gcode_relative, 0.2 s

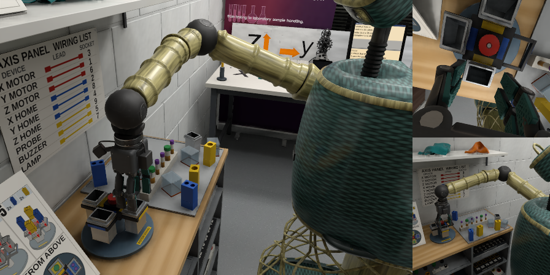R 587 334 144, 0 0 -100, -6 -100 0, 62. Camera 276 907 653, 20 -86 -48, -97 -24 3

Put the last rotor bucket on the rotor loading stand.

G91 G1 X-1.1 Y-32.2 Z11.3 A0.0 B-0.1 C-1.3 S47.7
